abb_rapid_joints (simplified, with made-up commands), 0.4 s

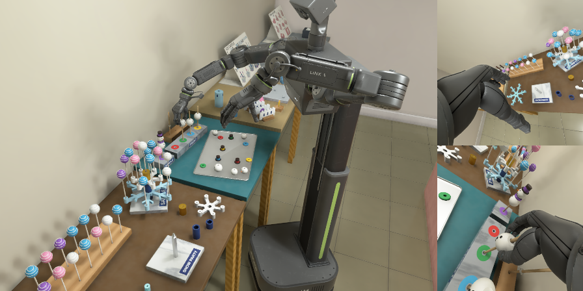R joints 58 55 -81 67 109 -40 -50, 567 -341 133, -2 -1 -100, 72 69 -2, 31, tips 12 17 104, 20 60 105, 5 61 105, -9 35 48, -18 34 43. L joints 18 114 2 118 103 -64 29, 427 375 532, 0 0 -100, -100 0 0, 81, tips 13 10 103, 18 -89 104, 3 -90 105, -11 -90 102, -24 -88 86. Torso joints 890. Base. Camera 638 1276 1058, -13 -82 -56, -99 16 0
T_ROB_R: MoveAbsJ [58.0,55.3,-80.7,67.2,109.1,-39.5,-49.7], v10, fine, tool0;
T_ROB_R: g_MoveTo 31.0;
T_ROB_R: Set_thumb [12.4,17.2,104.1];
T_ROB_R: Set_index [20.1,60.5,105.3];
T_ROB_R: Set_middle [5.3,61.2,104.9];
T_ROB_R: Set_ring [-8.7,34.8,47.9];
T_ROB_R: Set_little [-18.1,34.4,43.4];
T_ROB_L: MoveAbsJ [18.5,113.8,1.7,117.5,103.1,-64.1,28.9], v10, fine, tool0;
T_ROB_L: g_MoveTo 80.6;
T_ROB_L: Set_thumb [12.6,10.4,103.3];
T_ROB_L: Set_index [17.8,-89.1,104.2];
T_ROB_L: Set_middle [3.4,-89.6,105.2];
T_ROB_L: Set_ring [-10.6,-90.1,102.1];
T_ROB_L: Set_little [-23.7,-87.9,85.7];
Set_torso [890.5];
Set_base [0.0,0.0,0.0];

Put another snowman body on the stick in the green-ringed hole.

T_ROB_R: MoveAbsJ [56.8,54.4,-80.1,65.6,109.7,-39.1,-51.3], v30, fine, tool0;
T_ROB_R: g_MoveTo 16.0;
T_ROB_R: Set_thumb [13.8,36.1,99.3];
T_ROB_R: Set_index [18.9,50.8,103.2];
T_ROB_R: Set_middle [5.4,51.6,102.3];
T_ROB_R: Set_ring [-8.9,34.9,47.6];
T_ROB_R: Set_little [-17.5,33.7,43.2];
